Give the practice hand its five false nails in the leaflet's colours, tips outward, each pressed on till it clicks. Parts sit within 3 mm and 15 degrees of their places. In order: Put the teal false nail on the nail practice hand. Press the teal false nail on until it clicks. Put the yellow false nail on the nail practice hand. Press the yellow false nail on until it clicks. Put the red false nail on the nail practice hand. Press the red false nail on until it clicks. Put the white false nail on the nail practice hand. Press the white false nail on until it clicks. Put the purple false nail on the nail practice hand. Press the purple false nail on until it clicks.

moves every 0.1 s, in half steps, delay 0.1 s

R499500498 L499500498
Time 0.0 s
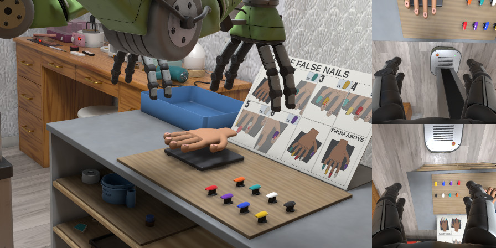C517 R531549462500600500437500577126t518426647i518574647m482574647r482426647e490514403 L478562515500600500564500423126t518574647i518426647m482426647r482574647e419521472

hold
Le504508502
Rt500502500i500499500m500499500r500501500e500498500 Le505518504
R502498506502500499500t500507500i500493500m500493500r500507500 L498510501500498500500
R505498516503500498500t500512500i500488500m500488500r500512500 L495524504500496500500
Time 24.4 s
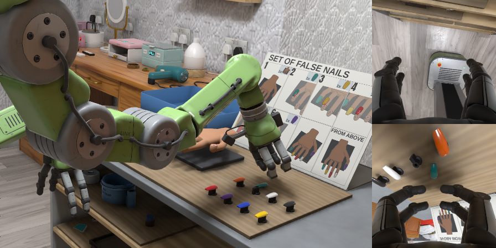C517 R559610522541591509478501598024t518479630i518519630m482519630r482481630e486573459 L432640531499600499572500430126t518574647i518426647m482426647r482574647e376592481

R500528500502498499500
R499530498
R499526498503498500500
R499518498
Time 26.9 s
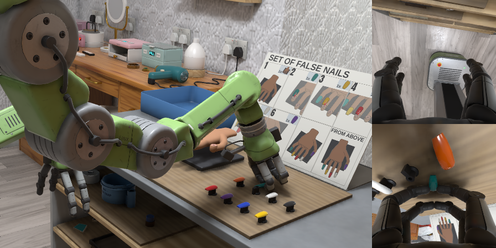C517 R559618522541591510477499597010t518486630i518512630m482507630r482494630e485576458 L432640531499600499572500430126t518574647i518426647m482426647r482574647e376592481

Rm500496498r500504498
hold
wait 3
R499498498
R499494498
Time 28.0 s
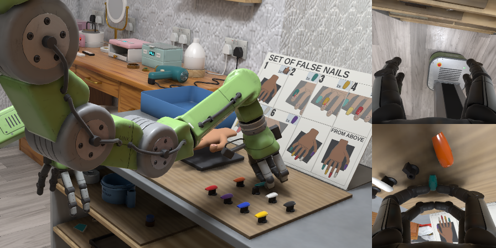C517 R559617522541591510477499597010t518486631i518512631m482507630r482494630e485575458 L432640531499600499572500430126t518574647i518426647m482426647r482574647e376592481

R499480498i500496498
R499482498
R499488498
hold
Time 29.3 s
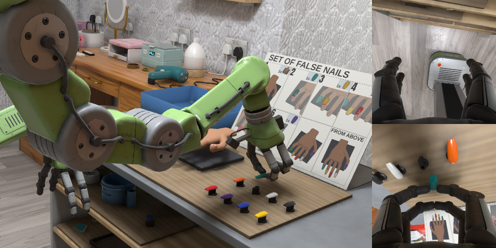C517 R558611520531594513457502590010t518486631i518512631m482507630r482494630e488572457 L432640531499600499572500430126t518574647i518426647m482426647r482574647e376592481

R489488488492476509500
R492492489492476509500
R494494492492476509500
R496494495493478508500
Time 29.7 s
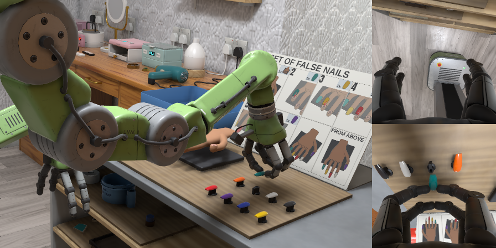C517 R556609518522597512441503581010t518486631i518512631m482507630r482494630e490569457 L432640531499600499572500430126t518574647i518426647m482426647r482574647e376592481

R498494497495486504500
hold
R499498498
hold
hold
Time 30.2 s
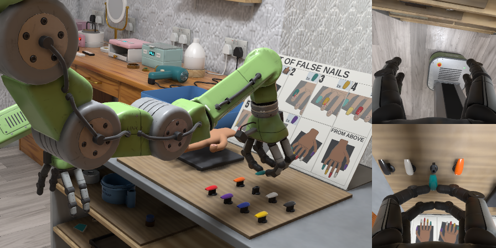C517 R555609518520597511436504577010t518486631i518512631m482507630r482494630e491567457 L432640531499600499572500430126t518574647i518426647m482426647r482574647e376592481

R491506492
R485512486502498499500
R484518485
R487518490
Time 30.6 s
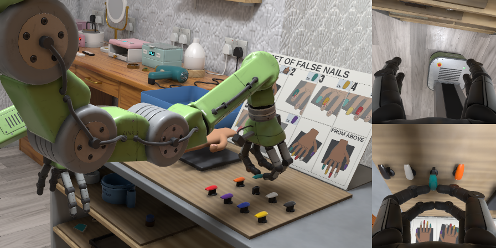C517 R553611516520597512435504576010t518486631i518512631m482507630r482494630e489571455 L432640531499600499572500430126t518574647i518426647m482426647r482574647e376592481

R492520493
R496516498
R499510498
R499504498
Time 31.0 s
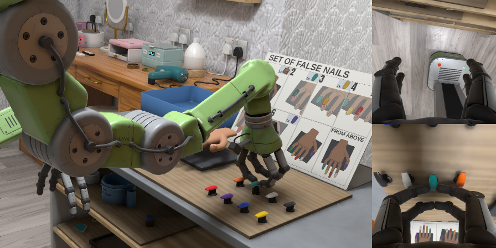C517 R552615516520597512435504576010t518486631i518512631m482507630r482494630e488572454 L432640531499600499572500430126t518574647i518426647m482426647r482574647e376592481

R499502498
R499504498
hold
R499502498
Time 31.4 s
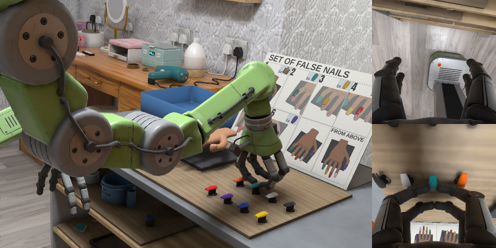C517 R552616515520597512435504576010t518486631i518512631m482507630r482494630e488573454 L432640531499600499572500430126t518574647i518426647m482426647r482574647e376592481

R499502498
hold
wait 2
Rt500501499i500498499m500499499r500501499
Rt500500501i500499500m500499500r500501500
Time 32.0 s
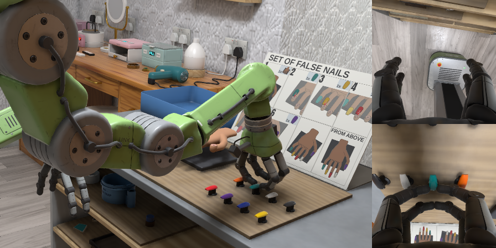C517 R552616515520597512435504576010t518486631i518512631m482507630r482494630e487573454 L432640531499600499572500430126t518574647i518426647m482426647r482574647e376592481

Rt500499500i500501500m500501500r500499500
Rt500498500i500502500m500502500r500498500
Rt500498499i500503500m500503500r500497500
Rt500497500i500503500m500503500r500497500
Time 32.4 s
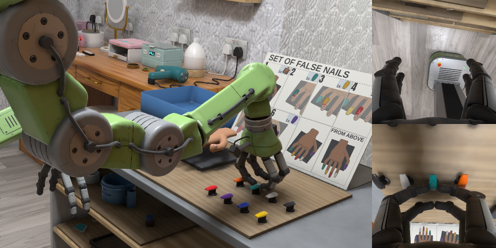C517 R552616515520597512435504576014t518484631i518514631m482509630r482492630e487573454 L432640531499600499572500430126t518574647i518426647m482426647r482574647e376592481

Rt500498500i500503500m500507500r500493500
Rt500500499i500501499r500493500
Rt500501499m500505500
Rt500501500
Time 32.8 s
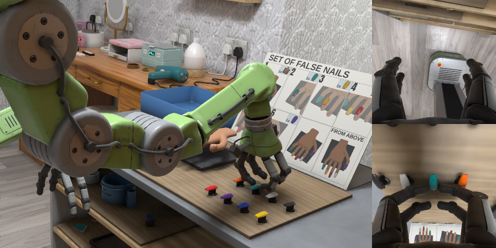C517 R552616515520597512435504576017t518483630i518516631m482515630r482485630e488573454 L432640531499600499572500430126t518574647i518426647m482426647r482574647e376592481

hold
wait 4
R499494498
R499490498
R499484498
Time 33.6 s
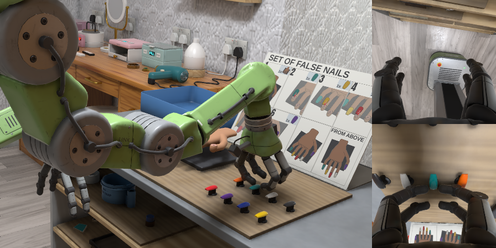C517 R552616515520597512435504576017t518483631i518516630m482516630r482484630e488573454 L432640531499600499572500430126t518574647i518426647m482426647r482574647e376592481

R499480498503500498500
R499476498508500494500
R498468497510500493500
R498456497511500492500
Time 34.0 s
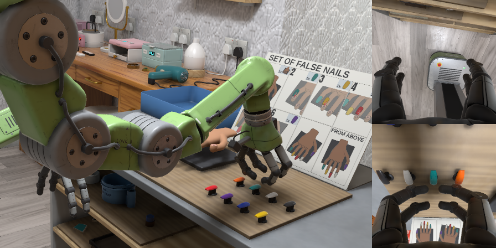C517 R552611515523596516435503576017t518483631i518516630m482516630r482484630e487573453 L432640531499600499572500430126t518574647i518426647m482426647r482574647e376592481

R496452495511500492500e489496488 Le501502502
R491456492510500493500
R490470490510502493500
R490492490511502492500
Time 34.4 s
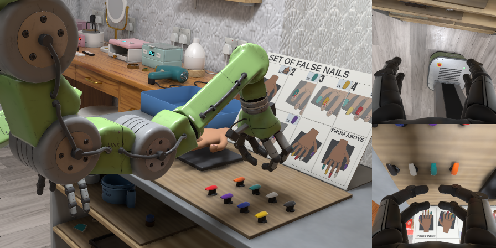C517 R551602514529593524436501577017t518483631i518516630m482516630r482484630e483574449 L432640531499600499572500430126t518574647i518426647m482426647r482574647e376592481

R494504492508500494500
R498506497
R499502498502500499500
hold
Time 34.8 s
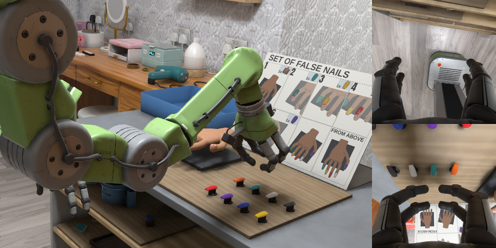C517 R551602514532591527436500577017t518483631i518516630m482516630r482484630e481578447 L432640531499600499572500430126t518574647i518426647m482426647r482574647e376592481

R499500498
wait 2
Rt500498502i500502503m500503503r500498503
Rt500486511i500514512m500514512r500486512
Rt500468517i500535518m500535518r500465518
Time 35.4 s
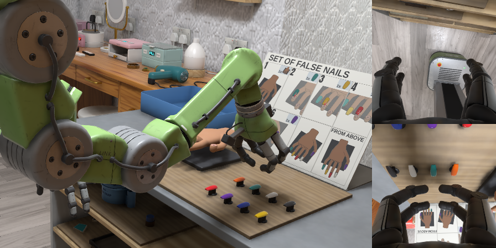C517 R551603514532591527436500577024t518480635i518520635m482520635r482480635e481578447 L432640531499600499572500430126t518574647i518426647m482426647r482574647e376592481

Rt500454514i500545514m500545514r500455514
Rt500459505i500539505m500539505r500460505
Rt500474498i500527498m500527498r500473498
hold
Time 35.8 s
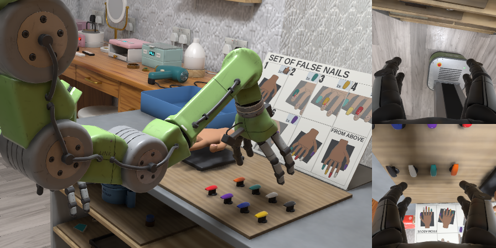C517 R551603514532591527436500577122t518430648i518568648m482568648r482432648e481578447 L432640531499600499572500430126t518574647i518426647m482426647r482574647e376592481

hold
hold
hold
Rt500511500i500495500m500494500r500505500
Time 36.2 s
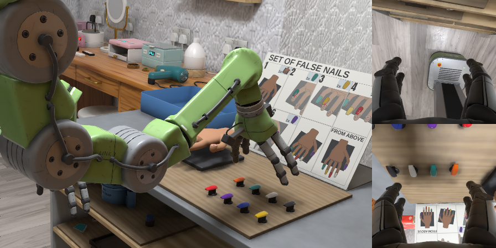C517 R551603514532591527436500577126t518426646i518574647m482574647r482426647e481578447 L432640531499600499572500430126t518574647i518426647m482426647r482574647e376592481

R499498498499500498500t500513500i500489500m500489500r500511500
Rt500512500i500489500m500488500r500512500
Rt500507500i500489500m500489500r500511500
Rt500505500i500489500m500489500r500511500
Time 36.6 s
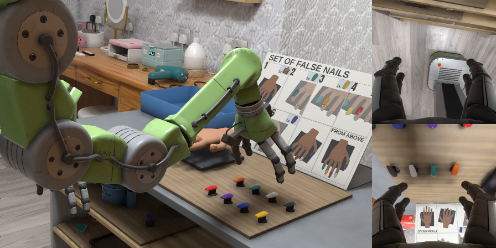C517 R551603514533591527436500577104t518441647i518561647m482561647r482439647e481578447 L432640531499600499572500430126t518574647i518426647m482426647r482574647e376592481

Rt500504500i500489500m500489500r500511500
Rt500505500i500489500m500489500r500511500
Rt500506500i500489500m500489500r500511500
Rt500507500i500489500m500489500r500511500
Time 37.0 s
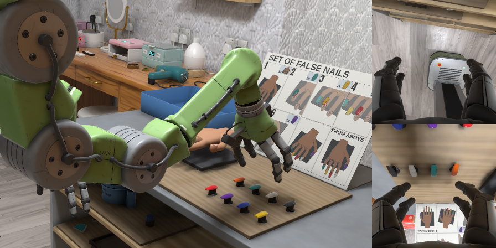C517 R551603514533591527436500577085t518447647i518548647m482547647r482453647e481578447 L432640531499600499572500430126t518574647i518426647m482426647r482574647e376592481

Rt500508500i500489500m500489500r500511500
Rt500508500i500489500m500488500r500511500
Rt500509500i500488500m500488500r500512500
Rt500508500i500488500m500488500r500512500
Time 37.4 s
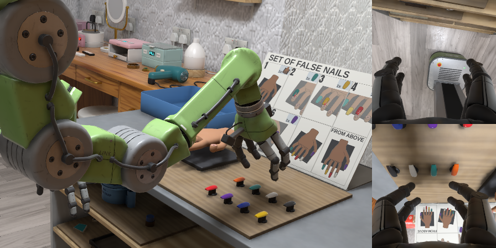C517 R551603514533591527436500577061t518457647i518535647m482534647r482466647e481578447 L432640531499600499572500430126t518574647i518426647m482426647r482574647e376592481

Rt500510500i500487500m500487500r500513500
Rt500512500i500489500m500494500r500507500
Rt500512500i500494500m500494500r500506500
Rt500512500i500496500m500496500r500504500
